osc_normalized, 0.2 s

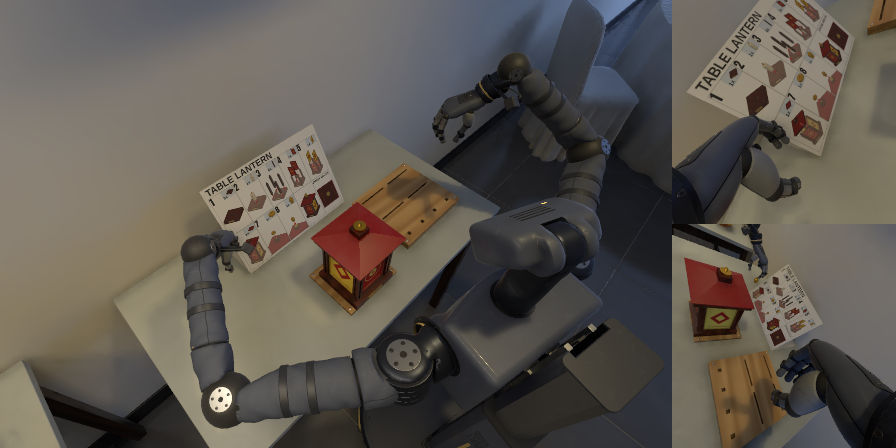R 481 -251 1144, 0 0 -100, 57 82 0, 20, tips 15 30 124, 21 64 126, 4 65 125, -12 65 121, -27 67 109. L 582 401 931, 0 0 -100, -88 47 0, 52, tips 15 -14 125, 24 -80 126, 7 -80 125, -10 -40 66, -21 -39 60. Base. Camera -34 435 1795, 52 -32 -79, -53 -85 0

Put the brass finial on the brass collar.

[0.000, 0.000, 0.000, 0.000, 0.000, 0.000, 0.59, 0.000, 0.000, 0.000, 0.000, 0.000, 0.000, 0.000, 0.000, 0.000, 0.000, 0.000, 0.000, 0.000, 0.000, 0.000, 0.135, 0.237, -0.135, 0.007, -0.003, -0.051, -0.08, 0.000, 0.000, 0.000, 0.000, 0.000, 0.000, 0.000, 0.000, 0.000, 0.000, 0.000, 0.000, 0.000, 0.000, 0.000, 0.000, 0.000, 0.000]
